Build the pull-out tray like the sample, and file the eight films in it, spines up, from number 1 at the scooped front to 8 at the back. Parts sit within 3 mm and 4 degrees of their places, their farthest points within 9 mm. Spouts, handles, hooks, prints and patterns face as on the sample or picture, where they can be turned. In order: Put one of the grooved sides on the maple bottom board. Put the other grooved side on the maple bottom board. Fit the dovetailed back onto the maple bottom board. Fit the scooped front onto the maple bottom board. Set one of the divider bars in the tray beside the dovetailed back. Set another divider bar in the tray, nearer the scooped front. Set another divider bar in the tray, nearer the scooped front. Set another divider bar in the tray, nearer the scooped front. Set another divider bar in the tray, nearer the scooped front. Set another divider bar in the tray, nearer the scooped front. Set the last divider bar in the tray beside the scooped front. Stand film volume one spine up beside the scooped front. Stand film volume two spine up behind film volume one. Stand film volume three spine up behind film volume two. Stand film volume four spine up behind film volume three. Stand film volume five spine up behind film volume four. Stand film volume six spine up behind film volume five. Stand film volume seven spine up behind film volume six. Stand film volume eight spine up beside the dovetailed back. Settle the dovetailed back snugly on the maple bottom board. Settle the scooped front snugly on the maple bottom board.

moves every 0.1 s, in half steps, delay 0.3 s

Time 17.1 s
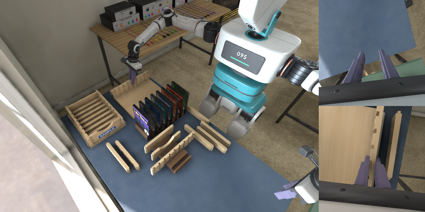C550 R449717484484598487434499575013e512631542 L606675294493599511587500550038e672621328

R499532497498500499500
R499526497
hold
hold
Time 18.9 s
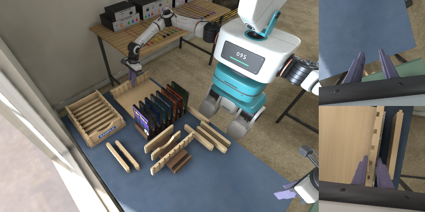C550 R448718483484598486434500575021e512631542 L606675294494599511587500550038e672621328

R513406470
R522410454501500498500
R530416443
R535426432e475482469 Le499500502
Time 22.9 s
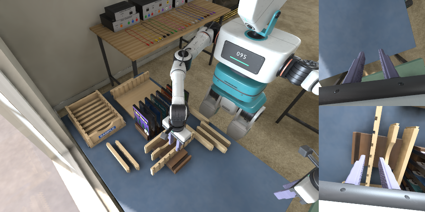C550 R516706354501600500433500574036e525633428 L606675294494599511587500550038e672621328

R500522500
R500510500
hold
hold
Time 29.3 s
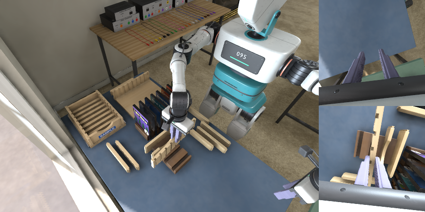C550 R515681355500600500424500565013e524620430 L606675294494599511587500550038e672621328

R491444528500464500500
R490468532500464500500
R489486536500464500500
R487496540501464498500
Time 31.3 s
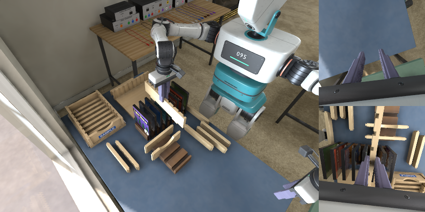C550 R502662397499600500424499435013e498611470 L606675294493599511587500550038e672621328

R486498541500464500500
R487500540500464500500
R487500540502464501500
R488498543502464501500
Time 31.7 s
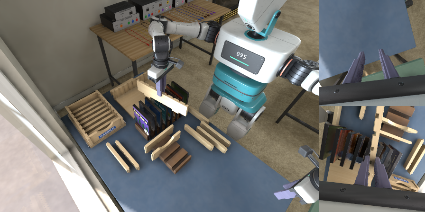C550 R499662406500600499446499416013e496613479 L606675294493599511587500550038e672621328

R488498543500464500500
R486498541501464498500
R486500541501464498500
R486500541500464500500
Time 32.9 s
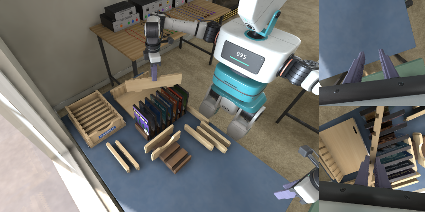C550 R490662433500600499528499404013e495619505 L606675294493599511587500550038e672621328

R495510518500464500500
R496530512500468500500e504508522
R497552508500474500500
R499578504500482500500
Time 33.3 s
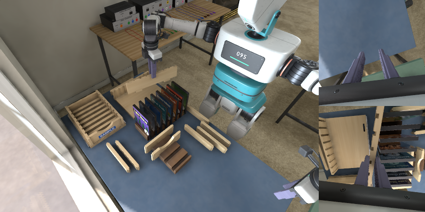C550 R488663439500600500554500416013e496620509 L606675294493599511587500550038e672621328

R499598502500490500500
R500604500
R500602500
R500592500
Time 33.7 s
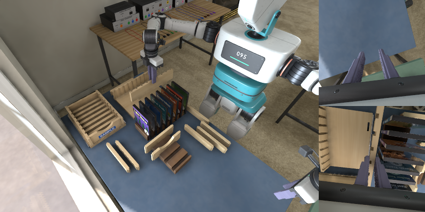C550 R488680440500600500566500424013e496626513 L606675294493599511587500550038e672621328

R500576500
R502554501
R500532500
R500512500
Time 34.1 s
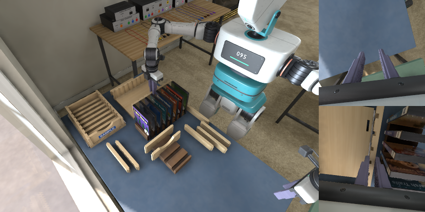C550 R488701440500600500566500425013e497632514 L606675294494599511587500550038e672621328

hold
hold
R500498500
hold
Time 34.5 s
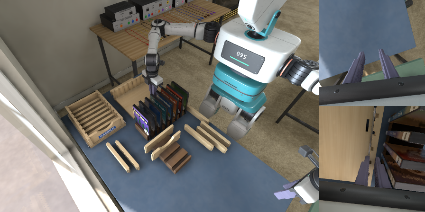C550 R488705440500600500566500424013e497634515 L606675294494599511587500550038e672621328

R497500505
R489502512498498499500
R481506516
R478512521
R482516519
R489520512
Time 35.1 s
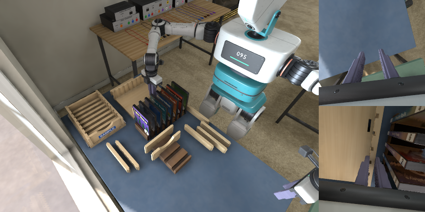C550 R486706442501600499566499425013e498634517 L606675294494599511587500550038e672621328

R495522504
R500522500
R501520498
R502520501
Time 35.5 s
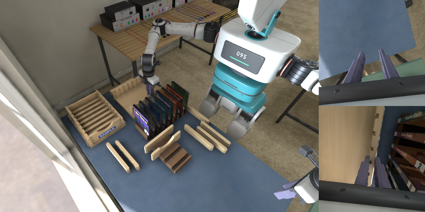C550 R483710445501600499566499425013e498635519 L606675294494599511587500550038e672621328

R500522500
R500518500
hold
hold
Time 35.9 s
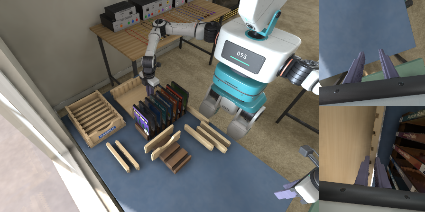C550 R483713445500600499566499425014e498636518 L606675294493599511587500550038e672621328

R500520500
R500526500
R500528500
R500526500
R500522500
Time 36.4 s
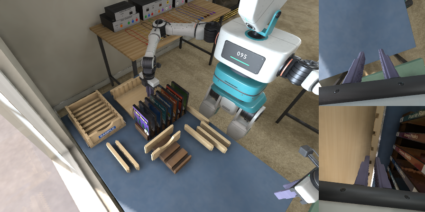C550 R483714445500600499566499425014e498636518 L606675294493599511587500550038e672621328

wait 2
R500512500
R500504500500498500510
R500502500500498500508
hold
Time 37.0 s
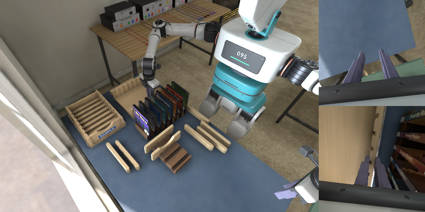C550 R483715445500600499566499425013e498637518 L606675294493599511587500550038e672621328

hold
hold
hold
hold
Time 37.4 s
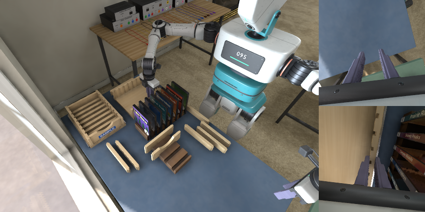C550 R483715445500600500567500425021e498637518 L606675294494599511587500550038e672621328

hold
R500488500
R500472500
R500448500
R500426500500502500515
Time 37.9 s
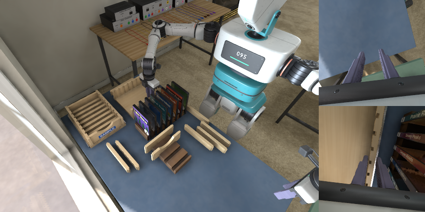C550 R483714445500600499567499426021e498636518 L606675294494599511587500550038e672621328

R501408498500508500500
R501398496500516500500
R501402496500524500500
R500416493501530498500e495470487 Le500502500
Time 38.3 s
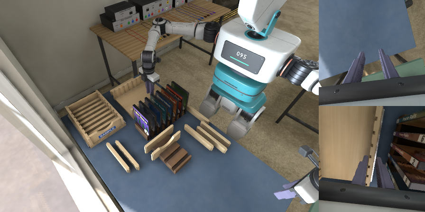C550 R483699445500600499565499424021e498632519 L606675294494599511587500550038e672621328

R502444489501536498500
R503470485500538500500
R504490481500538500500
R503498478500538500500
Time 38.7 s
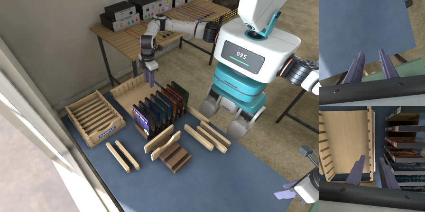C550 R483681443500600499546499411036e497627516 L606675294494599511587500550038e672621328

R504500473500538500500
R506500470500538500500
R507500466500536500500
R507500466500536500500
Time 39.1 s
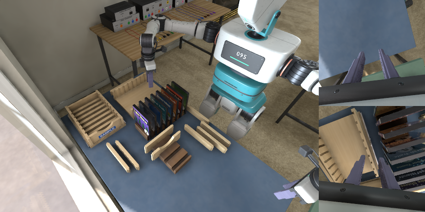C550 R484679438500600499518499402036e496626512 L606675294494599511587500550038e672621328

R508502464500538500500
R509502462500538500500
R507500461500538500500
R506500463498538499500
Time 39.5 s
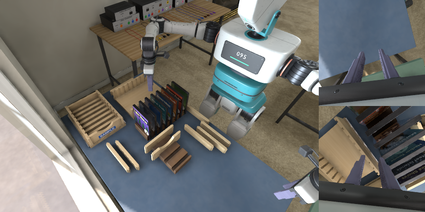C550 R486679431500600500489500401036e494626504 L606675294494599511587500550038e672621328

R506500463498538499500
R507500461500538500500e499490463
R507500461499536502500
R509498462499536502500
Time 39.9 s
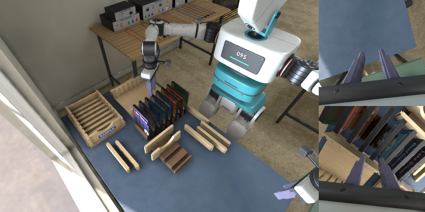C550 R487679422500600500460500408036e493626496 L606675294494599511587500550038e672621328

R509498462500538500500
R506500463500538500500
R506500463500538500500
R507500461498538499500
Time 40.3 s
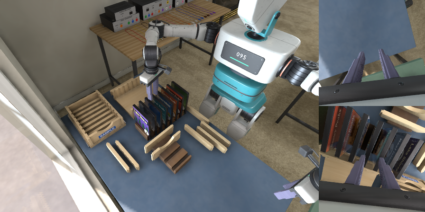C550 R489679414500600500436500423036e493624487 L606675294494599511587500550038e672621328

R507500461497538501500
R509500462499538502500
R508500464500536500500
R506500463500536500500
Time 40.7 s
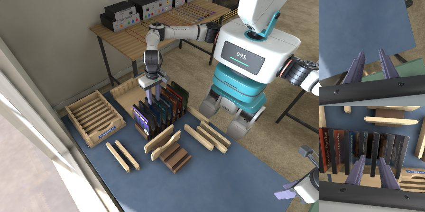C550 R491679405500600500416500446036e494624479 L606675294494599511587500550038e672621328

R507500461500538500500
R507500461500538500500
R506500463499538502500
R506500463499538502500
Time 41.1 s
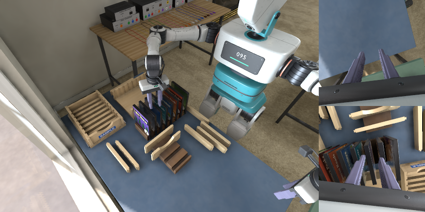C550 R492679397500600500404500472036e496623471 L606675294494599511587500550038e672621328

R508500464500536500500
R509500462500536500500
R508500464499538502500
R507500466497538501500
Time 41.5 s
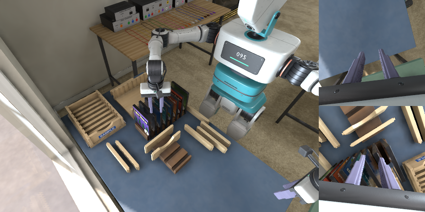C550 R494679388500600500400500501036e499622462 L606675294494599511587500550038e672621328

R505500467498538499500
R506502470500538500500
R505506475500536500500
R505514479500536500500
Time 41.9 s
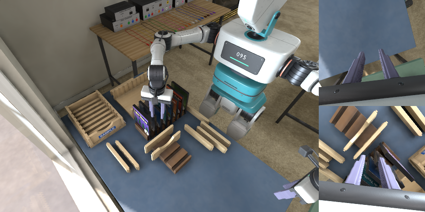C550 R495679381500600500405500530036e503622455 L606675294494599511587500550038e672621328

R503538485499538502500
R502562487499536502500
R501574491500532500500
R502574494500528500500
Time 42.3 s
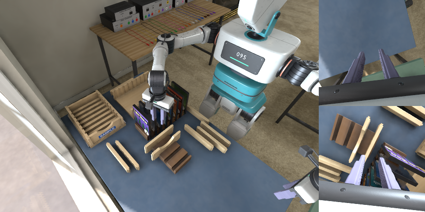C550 R496683376500600500417500556036e505624450 L606675294494599511587500550038e672621328

R501556496500520500500
R499534497498512499500
R500516500
R499506502499500502500
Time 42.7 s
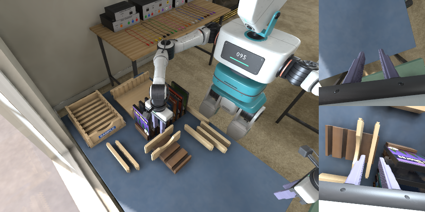C550 R497698374500600501431500573036e506631449 L606675294494599511587500550038e672621328

hold
R500498500
hold
hold
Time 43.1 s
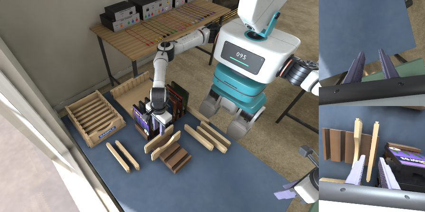C550 R497700374500600500433500574036e506632449 L606675294494599511587500550038e672621328

R500506500501500498489
R500516500
R500532500
R500544500
R500548500
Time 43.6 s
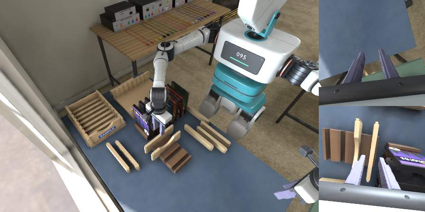C550 R497701374500600500433500574035e506633449 L606675294494599511587500550038e672621328

R500546500
R501534498500500500500
R500520500
R500510500
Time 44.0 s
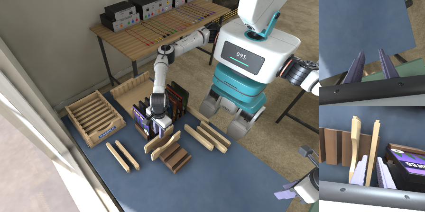C550 R496711374501600500433500574025e507638448 L606675294494599511587500550038e672621328

hold
hold
R500500500500500500475
hold
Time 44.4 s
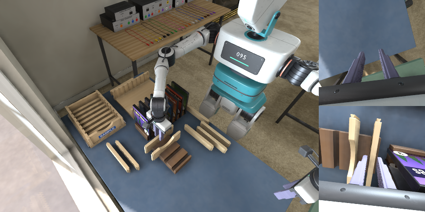C550 R497715374501600500433500574025e507639448 L606675294494599511587500550038e672621328

hold
hold
hold
hold
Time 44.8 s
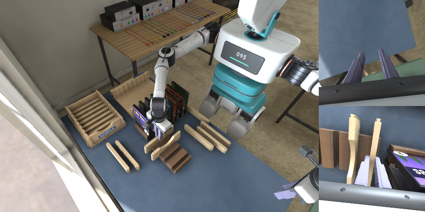C550 R497715374501600500433500574013e507639448 L606675294494599511587500550038e672621328

R500488500
R500472500
R498448499
R500428500
R500408500
R500396500
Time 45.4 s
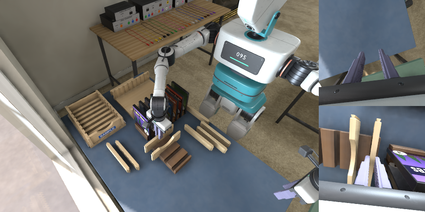C550 R497711374501600500433500574013e506636448 L606675294494599511587500550038e672621328

R500392500
R500392500
R498394503500496500500
R494398508500490500500
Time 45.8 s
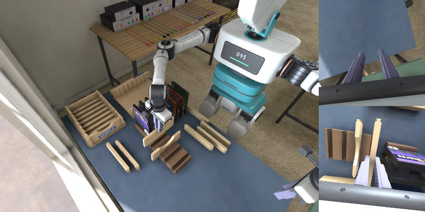C550 R496690374500600500433500574013e506626448 L606675294494599511587500550038e672621328

R486414517501484498500
R476434527503476499500
R466460539500468500500
R459482549500466500500
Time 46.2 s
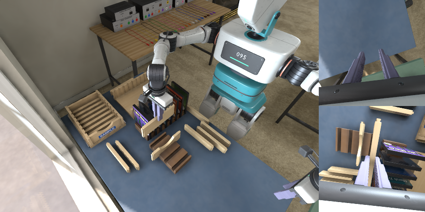C550 R495667376501600500429500570013e508615448 L606675294494599511587500550038e672621328

R453494558501464498500
R450498558501464498500
R449500560503464499500
R449500560502464501500
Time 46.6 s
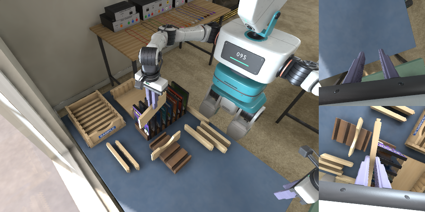C550 R488659385501600501414500551013e504613456 L606675294493599511587500550038e672621328

R449500560500464500500
R451500561501462498500
R451500561503462499500
R449500560502464501500
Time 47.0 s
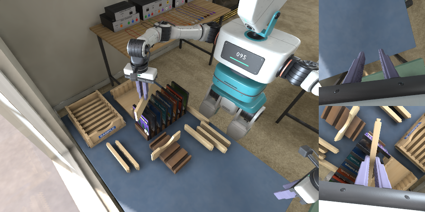C550 R476659398501600502403500525013e499613467 L606675294493599511587500550038e672621328

R448498559502464501500
R449498560502464501500
R450500558502464501500
R450502558502462501500
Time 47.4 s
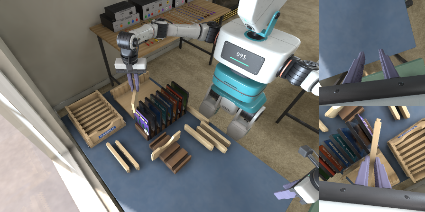C550 R465659412500600503400500497013e496614475 L606675294493599511587500550038e672621328

R450510558500462500500
R449526560500464500500
R453552555503464499500
R459572549503464499500
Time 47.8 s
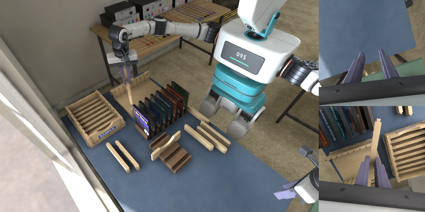C550 R454660425499600503405500468013e495615483 L606675294493599511587500550038e672621328

R466588539502468501500
R474594531501474503500
R485588519500482500500
R492576509500490500500
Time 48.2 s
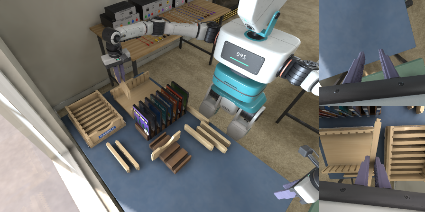C550 R444673437499600504417501444013e494622490 L606675294493599511587500550038e672621328

R497554505500494500500
R499532502
R500512500
hold
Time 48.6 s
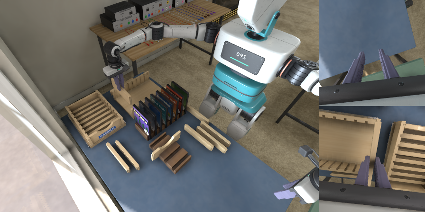C550 R441692441498600504425501434013e493629493 L606675294494599511587500550038e672621328

hold
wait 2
R500502500499500502500
R501506498
R500510500
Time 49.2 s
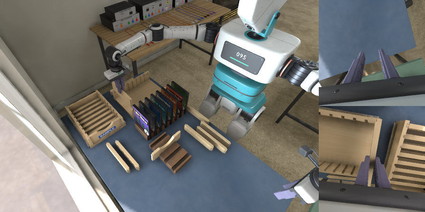C550 R440694441498600504425501434013e493630493 L606675294494599511587500550038e672621328

R500510500
R500510500
R500508500
R501506498
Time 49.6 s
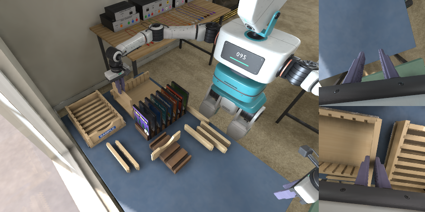C550 R440696441497600503425500434013e493631494 L606675294494599511587500550038e672621328

R502506497
R501506498498500499500
R500508500497500498500
R499512502495500497500
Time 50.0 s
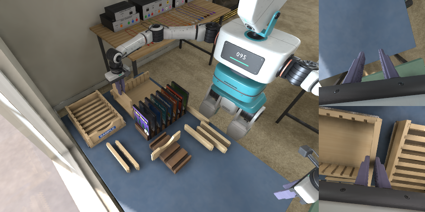C550 R441698440497600504425500434013e493631494 L606675294494599511587500550038e672621328

R499518502493500495500
R500516500
hold
hold
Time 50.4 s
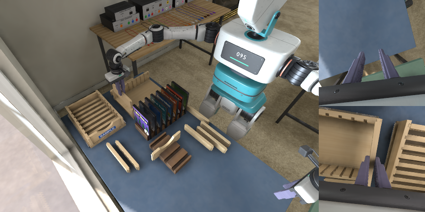C550 R440699441499600501425499434013e493632494 L606675294493599511587500550038e672621328

R499510502
hold
R501508498
R501516498
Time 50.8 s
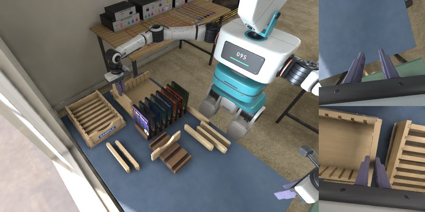C550 R440700441500600499425499434013e493633495 L606675294493599511587500550038e672621328

R503528499e498502496
R499544502
R500560500501500498500
R503570495
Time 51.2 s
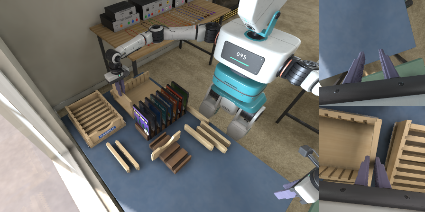C550 R440701441499600500425499434013e493633494 L606675294493599511587500550038e672621328

R505576496
R504566498
R497540505
R504528498
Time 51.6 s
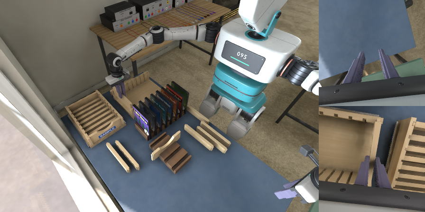C550 R440710441499600500425499434014e493636493 L607675294493599511587500550038e672621328

hold
hold
hold
R501508498
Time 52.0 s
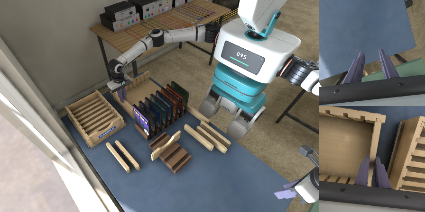C550 R440716441499600500425500434013e494638493 L606675294493599511587500550038e672621328

R501504498500500500510
R501502498500500500508
hold
hold
hold
